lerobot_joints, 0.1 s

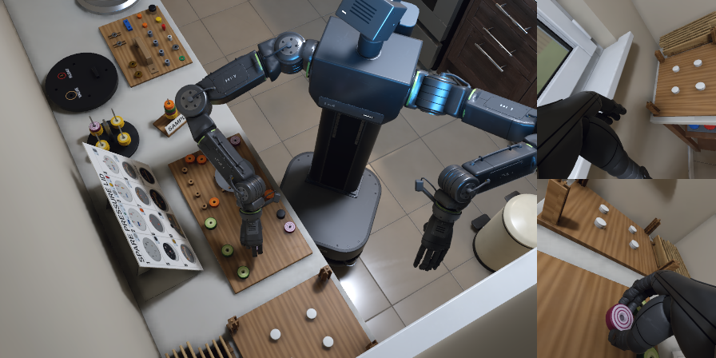R joints 70 50 -94 107 43 -48 51, 527 -144 62, 0 0 -100, 92 40 0, 29, tips 13 19 104, 20 61 105, 5 60 105, -8 33 51, -17 33 47. L joints 138 70 -125 123 79 -67 54, 482 279 316, 0 0 -100, -100 0 0, 81, tips 13 10 103, 18 -89 104, 3 -90 105, -11 -90 102, -24 -88 86. Torso joints 737. Base. Camera 1041 46 1515, -45 -14 -88, -33 94 2
{"right_j1.pos": 70.3, "right_j2.pos": 49.5, "right_j3.pos": -94.2, "right_j4.pos": 107.0, "right_j5.pos": 42.5, "right_j6.pos": -48.2, "right_j7.pos": 51.1, "right_grip.pos": 36, "right_thumb_x.pos": 12.7, "right_thumb_y.pos": 18.9, "right_thumb_z.pos": 104.3, "right_index_x.pos": 20.0, "right_index_y.pos": 60.7, "right_index_z.pos": 104.9, "right_middle_x.pos": 5.3, "right_middle_y.pos": 60.4, "right_middle_z.pos": 104.8, "right_ring_x.pos": -8.0, "right_ring_y.pos": 33.3, "right_ring_z.pos": 51.5, "right_little_x.pos": -17.4, "right_little_y.pos": 32.7, "right_little_z.pos": 46.6, "left_j1.pos": 138.1, "left_j2.pos": 69.8, "left_j3.pos": -125.4, "left_j4.pos": 123.0, "left_j5.pos": 79.1, "left_j6.pos": -67.0, "left_j7.pos": 54.2, "left_grip.pos": 100, "left_thumb_x.pos": 12.6, "left_thumb_y.pos": 10.3, "left_thumb_z.pos": 103.3, "left_index_x.pos": 17.7, "left_index_y.pos": -89.1, "left_index_z.pos": 104.2, "left_middle_x.pos": 3.3, "left_middle_y.pos": -89.6, "left_middle_z.pos": 105.2, "left_ring_x.pos": -10.5, "left_ring_y.pos": -90.1, "left_ring_z.pos": 102.1, "left_little_x.pos": -23.7, "left_little_y.pos": -87.9, "left_little_z.pos": 85.7, "t1.pos": 736.9, "forward.pos": 0.0, "left.pos": 0.0, "turn_left.pos": 0.0}

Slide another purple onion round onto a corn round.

{"right_j1.pos": 71.4, "right_j2.pos": 61.5, "right_j3.pos": -94.1, "right_j4.pos": 114.6, "right_j5.pos": 42.2, "right_j6.pos": -49.6, "right_j7.pos": 54.9, "right_grip.pos": 18, "right_thumb_x.pos": 13.7, "right_thumb_y.pos": 29.0, "right_thumb_z.pos": 102.2, "right_index_x.pos": 19.7, "right_index_y.pos": 56.0, "right_index_z.pos": 104.1, "right_middle_x.pos": 5.3, "right_middle_y.pos": 55.2, "right_middle_z.pos": 103.9, "right_ring_x.pos": -8.0, "right_ring_y.pos": 33.3, "right_ring_z.pos": 49.4, "right_little_x.pos": -17.4, "right_little_y.pos": 32.7, "right_little_z.pos": 44.6, "left_j1.pos": 138.1, "left_j2.pos": 69.7, "left_j3.pos": -125.4, "left_j4.pos": 122.9, "left_j5.pos": 79.1, "left_j6.pos": -67.1, "left_j7.pos": 54.2, "left_grip.pos": 100, "left_thumb_x.pos": 12.6, "left_thumb_y.pos": 10.3, "left_thumb_z.pos": 103.3, "left_index_x.pos": 17.7, "left_index_y.pos": -89.1, "left_index_z.pos": 104.2, "left_middle_x.pos": 3.3, "left_middle_y.pos": -89.6, "left_middle_z.pos": 105.2, "left_ring_x.pos": -10.5, "left_ring_y.pos": -90.1, "left_ring_z.pos": 102.1, "left_little_x.pos": -23.7, "left_little_y.pos": -87.9, "left_little_z.pos": 85.7, "t1.pos": 736.4, "forward.pos": -0.1, "left.pos": -0.1, "turn_left.pos": 0.0}
